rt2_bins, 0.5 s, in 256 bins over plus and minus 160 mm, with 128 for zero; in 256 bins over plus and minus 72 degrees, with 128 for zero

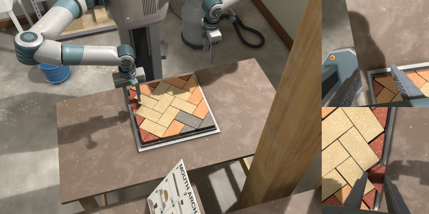R 495 -130 913, 0 0 -100, 0 -100 0, 38. L 395 253 982, 0 0 -100, 100 -1 0, 72. Base. Camera 1407 -165 1980, -61 10 -78, 24 97 -6

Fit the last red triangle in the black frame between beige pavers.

0 128 137 105 128 128 128 254 128 128 128 128 128 128 112 128 128 128
